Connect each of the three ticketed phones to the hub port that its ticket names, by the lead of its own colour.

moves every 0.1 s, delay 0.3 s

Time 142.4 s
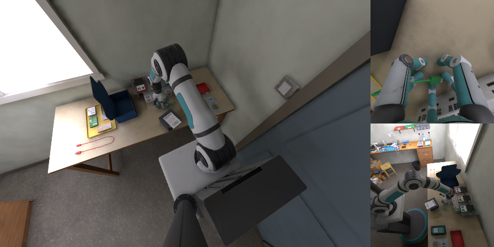C562 R452706401505599489465512593043t500471647i528491647m518524646r482524646l472491646e487570348

hold
Rr498504502
hold
R502502499499498500500t500497500i503499500m504507502r496506501l498499500
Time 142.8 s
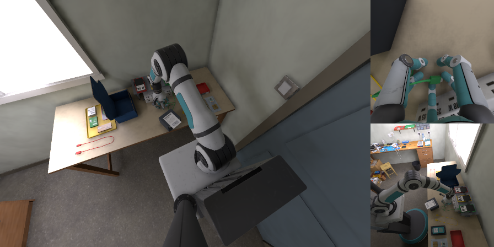C562 R452705401505599489465512593044t500471647i528491647m518524647r482524647l472491646e487570348

R503502500499492500500t500496500i504499500m505508502r496507501l497499500
R505502500500487500500m506508501r495507501
R505502500500486500500m506508501r496507501l498499500
R505502500500486500500
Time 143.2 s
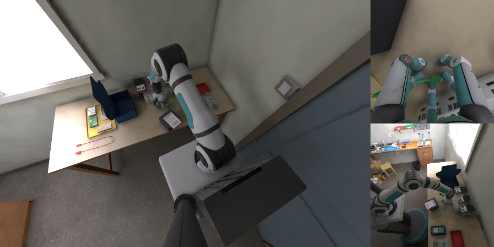C562 R453705401505599489462512592046t500469647i529490647m518525647r481525647l471491646e487570348

R505502501500485500500
R505502500499485500500r498504502
R506502500499485500500
R506502500500485500500m504502502r499503502
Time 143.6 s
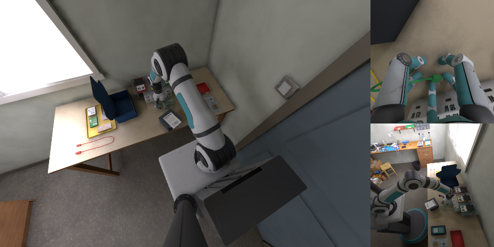C562 R454705402506599491447511584052t500467647i531490647m520529646r480528646l469490646e487569348

R506502499500485500500m503500502
R506503499499485500500m503498502r499502501
R506503499499485499500m502497501
R505503498499488499500m502495501r500501500
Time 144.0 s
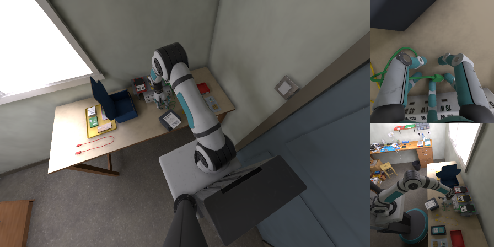C562 R456705403508599493428510568055t500467647i532490647m521532647r479529647l469490646e488568347

Rm502494500
Rm501495500r501499500
R503503497m501496500
Rm500497500r502498500
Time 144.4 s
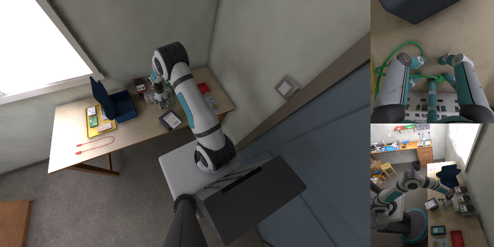C562 R457705403508600494417510554055t500467647i532490647m521530648r478529648l469490646e488568347

hold
Rm499499499r502497499
hold
hold
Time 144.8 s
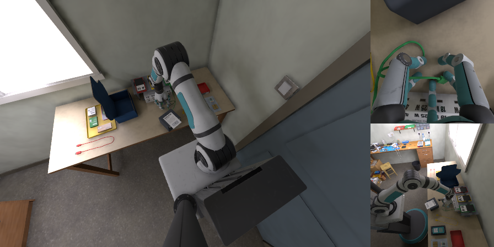C562 R457705403508600494416510554052t500467647i532490647m521526647r479529647l469490646e488568347

Rm499500500r501498500
hold
Rm499501500
Rm499501500
hold
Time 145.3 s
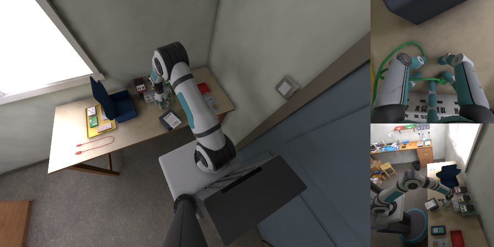C562 R457706403509599494416510554049t500467647i532490647m520525646r481526646l469490646e488568347

Rr500500501
Rm499502501
Rt500501500i499500500m499501501
R501500500499495499500i498501500m499500500r500499500l501500500
R500499502499489498500t500508497i489504496m494492496r506491496l510503496
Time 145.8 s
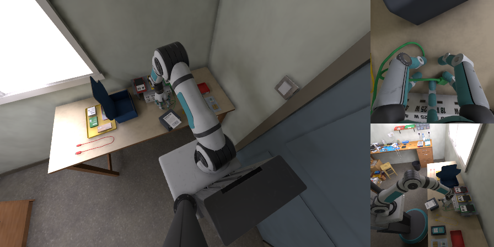C562 R457706403509599494416510554049t500467647i532490647m520526646r482526646l469490646e488568347

R499497503499485498500t500515494i479507491m487483491r512483491l520507491
R499495504499485498500t500519491i475508486m485479487r515479486l525508487
R500496502499489498500t500495502i507498503m503505503r496506503l494498503
Rt500489505i515495507
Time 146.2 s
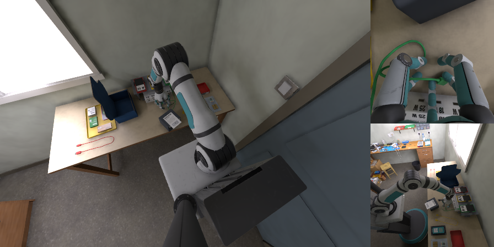C562 R457705403511599494411512545039t500472645i526492645m516522645r484521645l473491645e487569347

hold
Rl493498503
hold
hold
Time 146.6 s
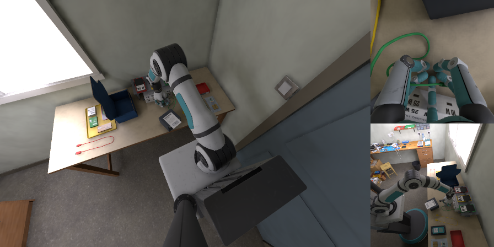C562 R457704404514599495407515533036t500472645i524492645m515520645r485520645l476492645e487570347

R498499494500494501500
R496499487501488502500
R494499483501485502500
R493500482500484502500
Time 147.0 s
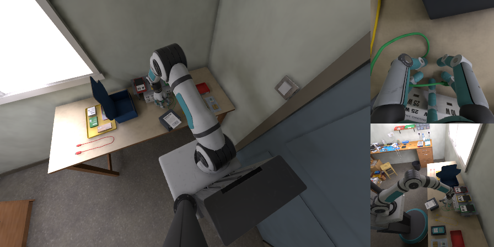C562 R457704404514599495406515532043t500470646i528491646m517524646r482524646l472491646e487569347

R491500484500484502500
R490500485500485502500
R488499486500487502500
R487499487500487502500
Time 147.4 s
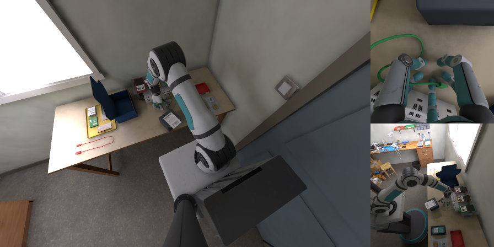C562 R453705397512599498401512510043t500470646i528491646m517524646r482524646l472491646e485565343

R486500488500487502500
R487500488499488502500
R486500488499488501500
R488500490500489501500
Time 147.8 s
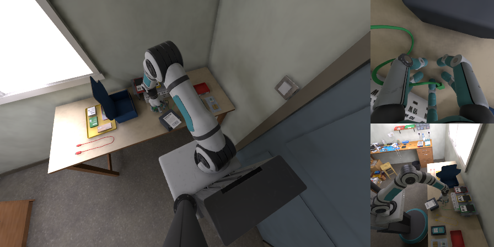C562 R447705392509600501401509490043t500470646i528491646m517524646r482524646l472491646e482564340

R493500493
R499499497500498501500
hold
hold
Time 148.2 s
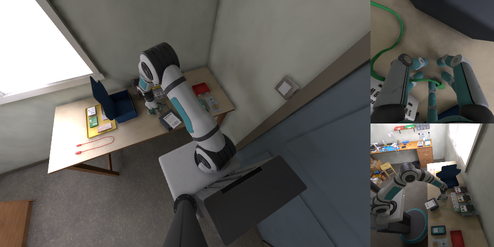C562 R441705387507600502404508473043t500470646i528491646m517524646r482524646l472491646e480564337

R501499500
hold
hold
R499499502500493500500t500498500i502499500m501502500r499502500l498499500
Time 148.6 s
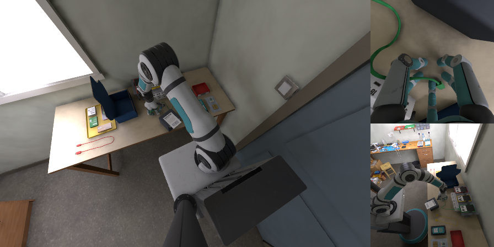C562 R441705387507600502404507473043t500470646i528491646m517524646r482524646l472491646e480564337

R497499505500485499500t500494500i506498500m504505500r497505500l494498500
R496499506501480499500r497505500
R495499507501478499500
R494499507501477499500
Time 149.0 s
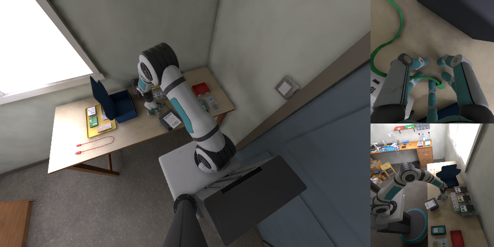C562 R440705388507600502408508463047t500468646i530490646m518526646r481525646l470490646e479564338

R494499507501477499500
R495499506501479500500
R497499505501483500500
R499499503500490500500
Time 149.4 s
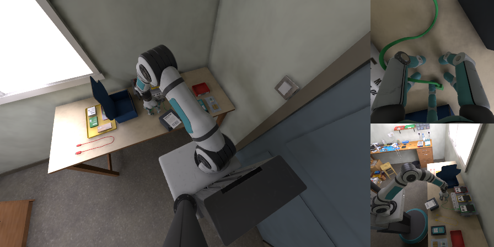C562 R438705392508600506425510434055t500464646i534489646m521529646r479529646l466489646e478566338

hold
hold
hold
hold
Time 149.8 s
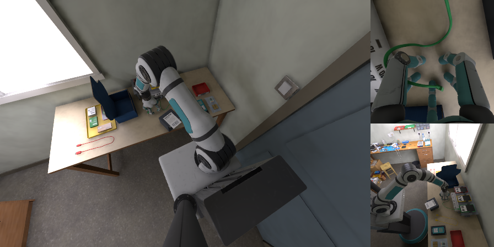C562 R436705393507600507437510423056t500464646i534489646m521529646r479529646l466489646e478567338

R498498492500503500500t500498500i502499500m501502500r499502500l498499500
R496497484500506500500t500494500i505498500m503505500r497505500l495498500
R494497480499508501500t500493500i506498500m504506500r496506500l494498500
R495496481499508501500m503504500
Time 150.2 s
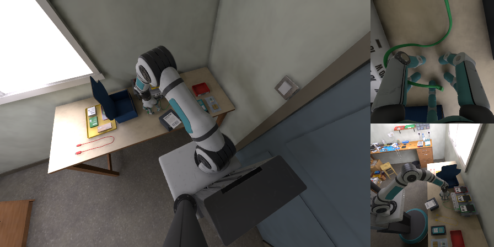C562 R436705392507600507436510424056t500464646i534489646m521529646r479529646l466489646e477566337

R495496481499508501500i503499500r498502500
R494494482499508501500
R494490484499506501500l499500500
R494484489500504500500
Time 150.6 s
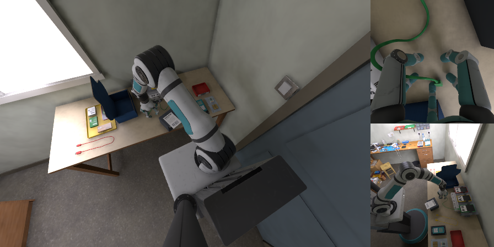C562 R433704385507600506428509431069t500457646i540487646m525534646r475534647l460487646e476564335

R495480494501503499500
R496479498
R496478500501500499500
R497479501
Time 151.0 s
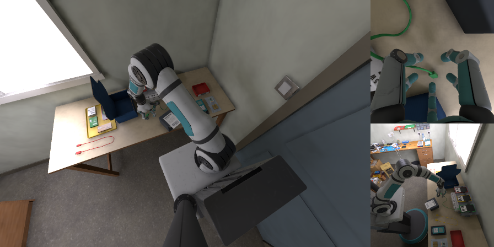C562 R430698379507600505422509438070t500457646i541487646m525534646r475534647l459487647e476560330

R498486501
hold
hold
hold
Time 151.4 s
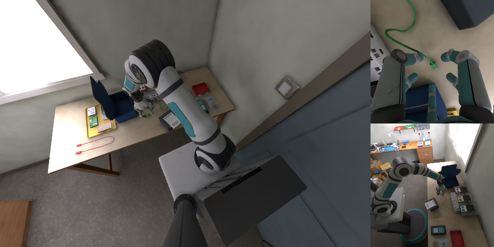C562 R428691379508599506422510438070t500457646i541487646m525534646r475534647l459487647e478556327

hold
R506499500500505500500t500503500i497501500m498497500r502497500l503501500
R511501500500510500500t500506500i494502500m496495500r504495500l506502500
R513504501500512500500t500509500i491503500m494492500r506492500l509503500
R511507501500511500500t500503499i495502499m497496499r503496499l505502499
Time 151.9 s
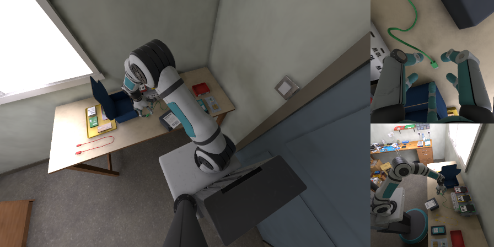C562 R428691379508599506422510438070t500457646i541487646m525534646r475534647l459487647e478556327

R507511501500507500500t500516494i477508490m486481490r514481490l523508490
R503514501t500501500i499501500m499499500r501499500l501500500
R501515501t500501502i500500502m500500502r500500502l500500502
R500514502t500502500i497501500m498497500r502497500l503501500
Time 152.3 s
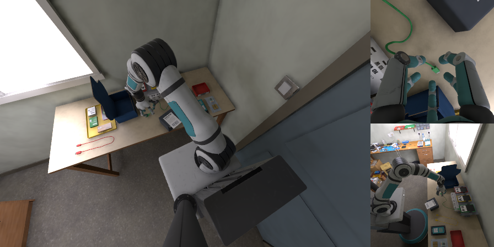C562 R433693380509599504413510452053t500464646i533489646m520528646r480528646l467489646e478557329

R499512504t500519491i475508486m485479486r516479486l526508486
R499510504t500500501i502499501m502502501r498502501l498499501
R500509503
R501509501t500488506l482494508
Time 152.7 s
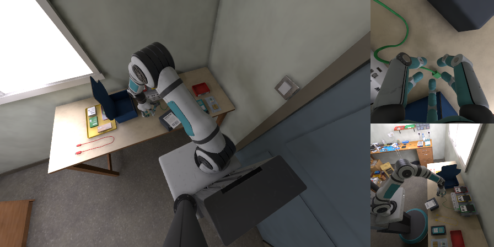C562 R433700381509599504413510452038t500471645i525492644m515521644r485521644l475492644e476562332

R501505500t500495502l492498503
Rm503504502
Rm503506503
Rm504507503
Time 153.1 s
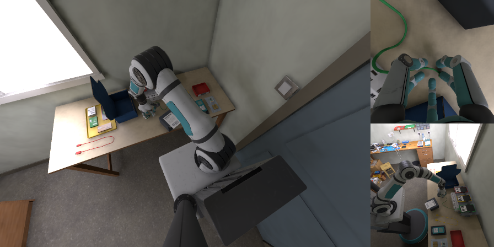C562 R432704382509599504413510452043t500469647i528491646m516522645r482524646l471490646e475564333

hold
Rm503506502
R501500499
Rm500501500
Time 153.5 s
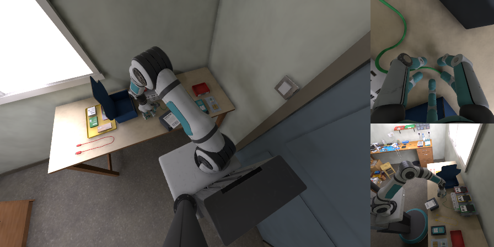C562 R432704382509599504413510452045t500468647i529490646m518523646r482525646l470491647e475564333

Rm499498499
hold
R501497499
R501493498m499499500
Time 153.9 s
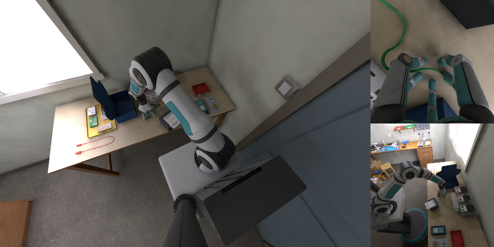C562 R432704382509599504413510452049t500468647i529490646m520528647r481525646l470491647e475565333

R501491495
R500493493500498500500
R499495492500496500500
R498496491500496500500
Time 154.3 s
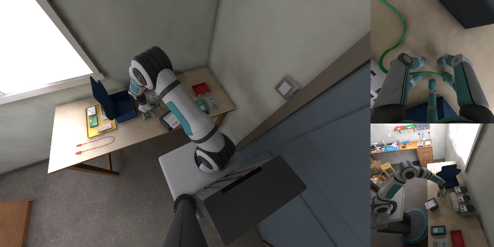C562 R432703382509599504413510452047t500468647i529490646m519526647r481525646l470491647e475563332

R499497492500497500500
hold
hold
hold
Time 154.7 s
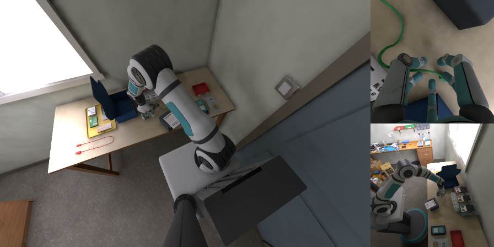C562 R431701379509599505415510449047t500468647i529490646m519526647r481525646l470491647e475562331

hold
hold
R499501496500501500500
R497504493500502500500
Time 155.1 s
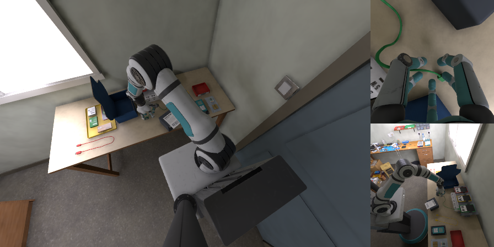C562 R431701378509599505415510448047t500468647i529490646m519526647r481525646l470491647e475561330

R497507494
R498508496
R500505498
hold
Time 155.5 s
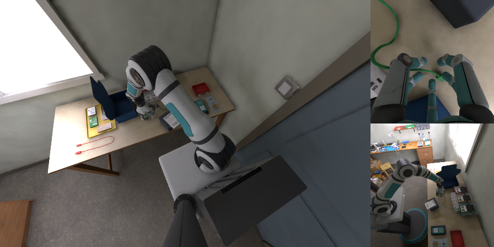C562 R430702376509599505415511449047t500468647i529490646m519526647r481525646l470491647e474562330

hold
hold
hold
R501500500t500504500i498501501m498497500r502498501l503501500
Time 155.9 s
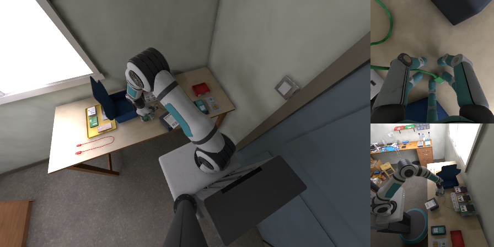C562 R429704375509599505415511449047t500468647i529490646m519526647r481525646l470491647e473563330

R502501500t500506500i496501501m497496500r503497501l505501500
Rt500506500m497495500r503496500
Rt500506500i494502500m497495500r504495500l505501500
R500499499t500505500i494502500m497495500r504495500l505502500
Rt500503499i496502499m497497499r503497499l503501499
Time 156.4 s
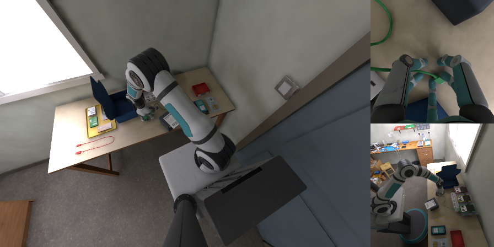C562 R429705376509599505415510449041t500472647i527491647m517523647r483523647l473491647e473564330

R500500499t500507497i490503495m493492495r507491495l509503496
R500500499t500501500i499500499m497498499r502498499l502501500
Rr502499500l500500501
R500499499t500497501m497502501r503501500
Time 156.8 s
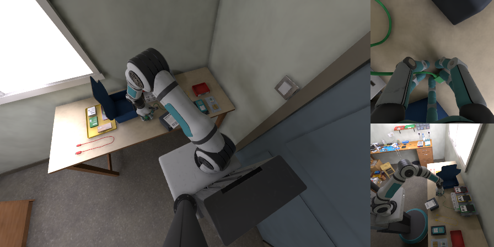C562 R429705375509599505415510449031t500478647i522493647m515519647r485519647l478493646e473564330

hold
Rm496501500r504501499
Rr504501499
Rm495501499r505500499
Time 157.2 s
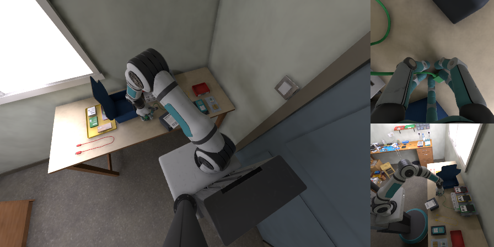C562 R429705375509599505415510449029t500478647i521493646m515517647r485517647l479493646e472564330

Rr505500499
Rm495501499r506500499
hold
Rm494501499r506499499
hold
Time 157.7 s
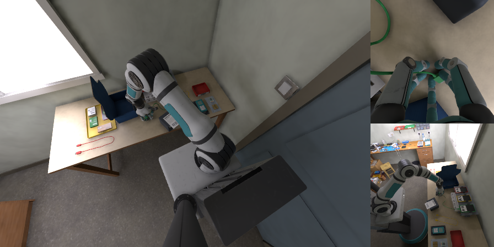C562 R429705375509599505415510449030t500478646i521493646m514518647r485518647l479493646e472564330

Rr507499498
hold
Rt500501500m495500499r506498498l501500500
Rt500503500i497501501m497499499r503499499l503501500
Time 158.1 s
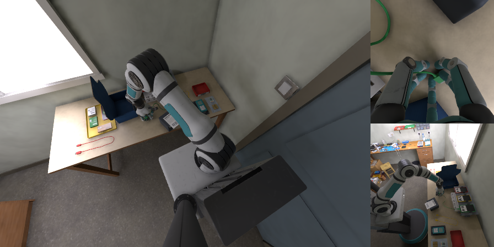C562 R429705375509599505415510449030t500478646i521493646m514518647r485519648l479493646e472564330

R501499499t500503499i496501499m495495497r505495497l504501498
Rt500507497i490503495m491490494r509489494l510503495
Rt500511494i485505491m487484490r514484490l516505491
Rt500511494i486505492m486486490r514485490l515505492
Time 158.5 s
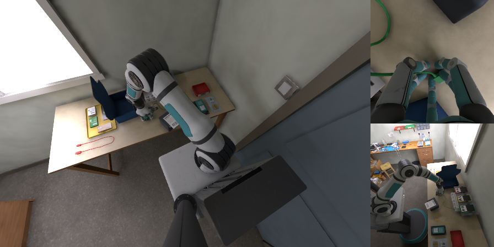C562 R429705375509599505415510449028t500480646i519494647m515518647r485518647l481494646e472564330

R500499499t500507496i491503495m487490492l509503495
hold
Ri495502497
Rt500504499
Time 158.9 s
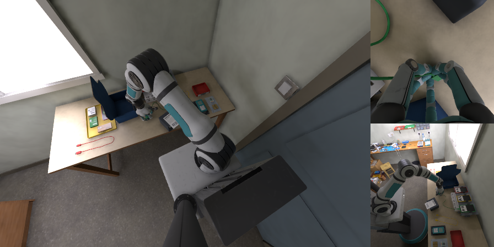C562 R428705375509599505415510449014t500488642i508497640m514509644r487509644l492497641e472564330

Rr513492493
Rt500503499i496502498m487493493r512492493l505503497
Rt500502499i497502499m488494494r511494494l504502498
Rt500501500i499501500m489496496r510496496l502501500
R501496499500501500500t500500501i501500501m490498497r509497497l500501501
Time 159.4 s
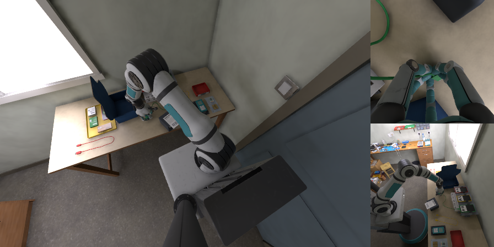C562 R428705375509599505415510449014t500488643i508497641m514509644r487509645l491496641e472564330

R501491500t500499501i502500502m491499498r508499498l499501501
R503487502499503502500i503499502m492500498r507499498l498500501
R506486506498506504500t500499501i504499503m493500499r507500499l497499502
R509486508498508506500t500499501i504499502m493501499r506500499l497499502
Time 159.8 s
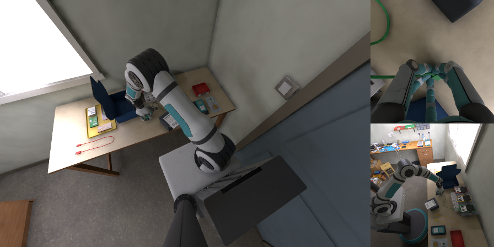C562 R428704375509599505414510450016t500486644i510497642m514510645r486510646l490497643e473563329

R509488508497508506500t500495502i507498503m499505501r502504500l493498503
R506490506498506505500t500494502m498505501r502504500
R504495503499503502500i504499502m497505501r503504500
Rt500499500m496504500r505503499
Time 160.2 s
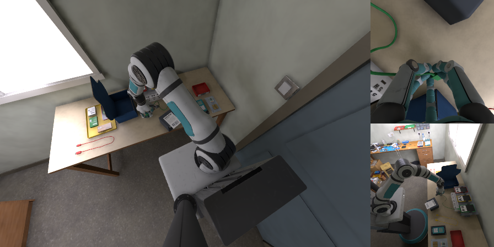C562 R430699377503600501409504458018t500485645i513495644m514511646r485511647l488496644e477560330

Rm494504500r506502499l499500501
Rr507502498
Rt500501500m493501499r507500498
Rr508499498
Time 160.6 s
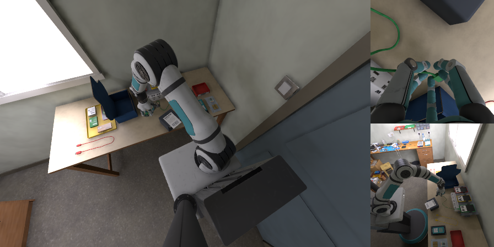C562 R431697379500600500408500461027t500480647i518494647m515517648r485517648l483494646e479558331

Rm492499498r509498498
Rt500503500i497501500m495498499r504499499l503501500
Rt500502499i499501499m496497498r504497498l501500499
Rt500504498i494502497m493493496r506493496l506502497
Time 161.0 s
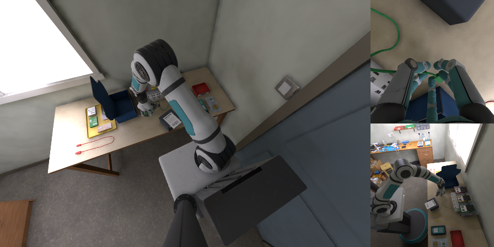C562 R431697379501600500408500461028t500481647i518494647m514518648r486518648l482494647e479558331

Rt500507497i490503495m490489493r510489494l510503495
Rt500508496i489504494m489488492r511488492l512504494
hold
Rr511493494
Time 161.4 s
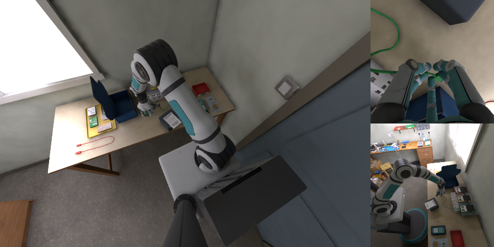C562 R431697379501600500408500461020t500485645i513496644m514513646r485514647l487496644e479558331

Ri496501498
R501499500500501501500
R502499502500503502500
R503499504499505502500
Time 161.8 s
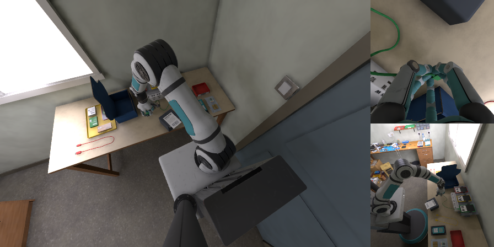C562 R431697379501600500408500461015t500488644i509498642m514510645r486511645l491498643e479558331

R504499505499506502500
R504499504499506502500
R504499504499506502500
R503499504499506502500
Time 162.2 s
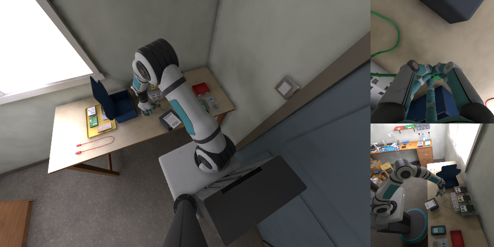C562 R432698380498600499406498467015t500488644i509498642m514510645r486511645l491498643e480558332

R503499504500506503500
R503499504500504503500
R502499502500502501500
hold
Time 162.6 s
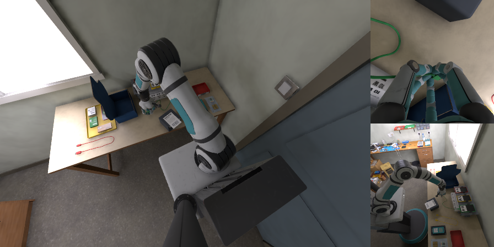C562 R433698382494600498403494476015t500488644i509498642m514510645r486511645l491498643e482558333

R501499499500500500500
hold
hold
hold
